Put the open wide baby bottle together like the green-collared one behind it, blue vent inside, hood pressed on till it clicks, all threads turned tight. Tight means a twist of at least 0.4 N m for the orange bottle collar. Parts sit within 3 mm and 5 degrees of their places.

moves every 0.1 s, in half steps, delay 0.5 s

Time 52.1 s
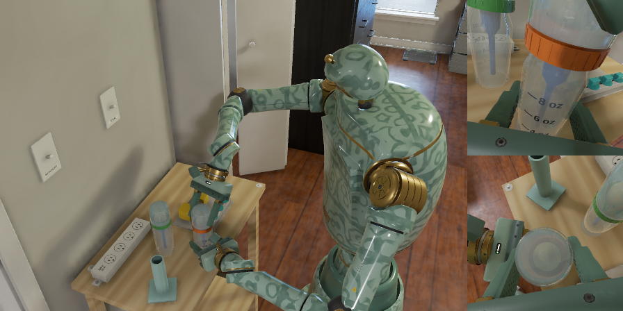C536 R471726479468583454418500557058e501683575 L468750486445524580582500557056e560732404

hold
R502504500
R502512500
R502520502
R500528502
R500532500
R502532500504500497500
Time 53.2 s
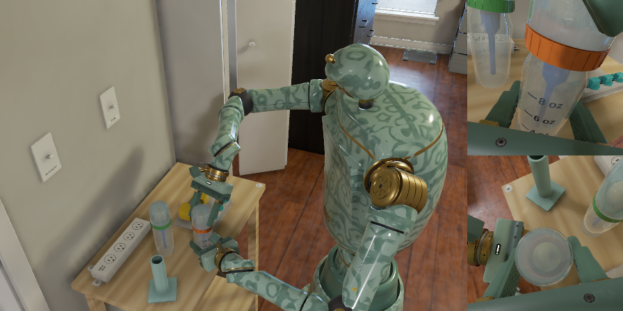C536 R471727479467582453419500558058e501684576 L468750486445525580582500557056e560731404

R502494500
hold
hold
hold
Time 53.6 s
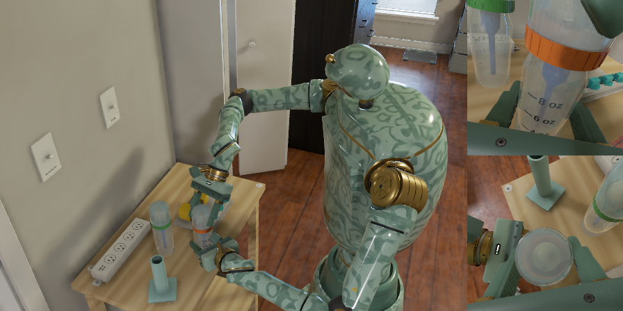C536 R471727479467582454419500558058e501684576 L468750486445524580582500557056e560732404

R500498500
R500500500500500500519 L500502500498500500528
hold
R502502502
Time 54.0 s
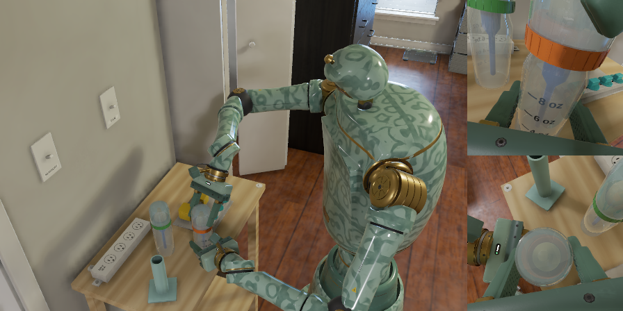C536 R471727479467583454419500558058e501684575 L468750486445523580582500557056e560732404

hold
R502496502 L504496497
R502476502 L514490482
R500452500 L527482464
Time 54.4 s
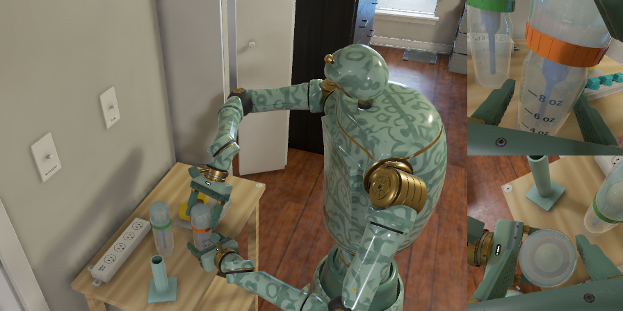C536 R471727479467583454419500558077e501684575 L468750486445524580582500557084e560732404

R502426500 L538472444
R505416503 L545466437
R515424518 L540470444
R525446535 L531478459
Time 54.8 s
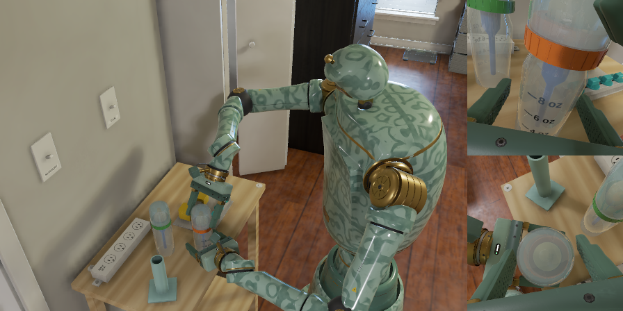C536 R471724479467583454419500558077e501683575 L470749484445524580582500557084e561731402

R536470551 L517488479
R541490557
R533508544 L502498502
R520516527 L500498500
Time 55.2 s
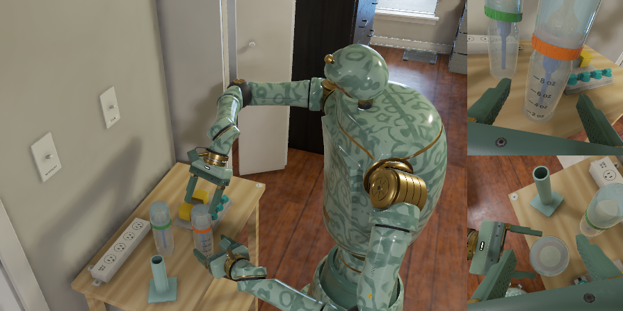C536 R472710480467583454418500558077e500673577 L477744473444524579582500557084e570726392

R510514511
R505504503
hold
hold
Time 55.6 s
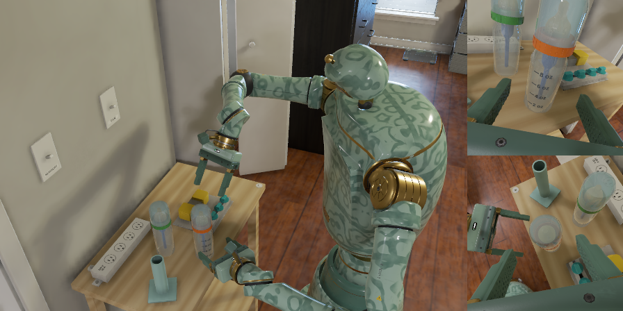C536 R479706491467583454419499558077e503672587 L480742470445524580582500557084e573725390

hold
R500500500
hold
hold
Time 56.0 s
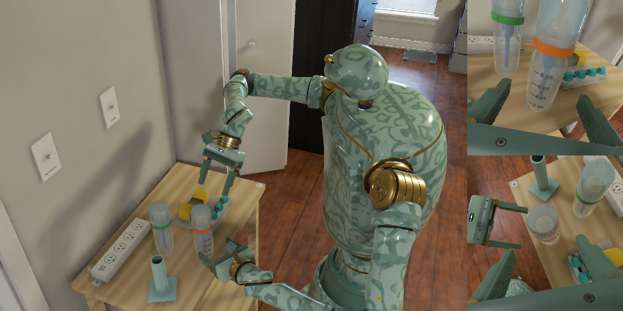C536 R480708492467583455419500558077e503672589 L479742470445524580582500557084e573725390

hold
hold
hold
hold
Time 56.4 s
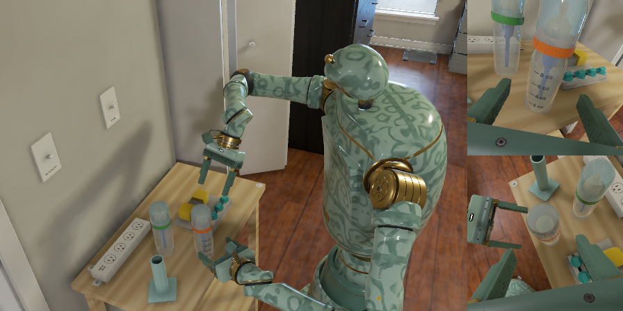C536 R480708492467583455419500558077e503673589 L479742470445524580582500557084e573725390

hold
hold
hold
hold
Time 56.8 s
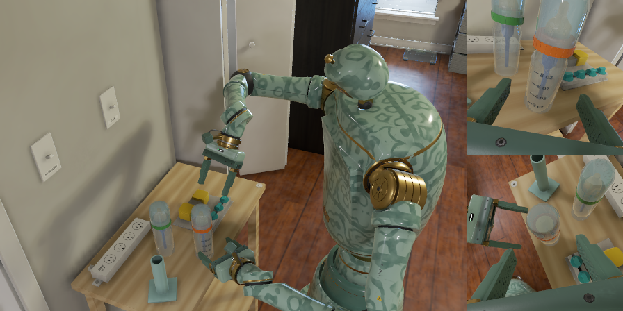C536 R480708492467583455419500558077e503673589 L479742470445524580582500557084e573725390

done
